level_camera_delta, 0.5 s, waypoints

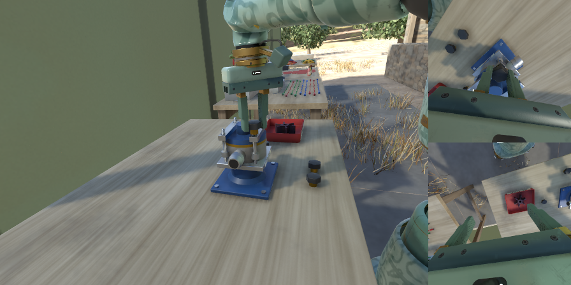R 391 -60 867, 0 100 0, -41 0 -91, 110. L 70 144 460, 0 100 0, -97 0 -23, 29. Base. Camera 309, -4 36 93, 99 11 0

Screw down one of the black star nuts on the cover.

R500500500500500500500 L500500500500634500472 B500500500
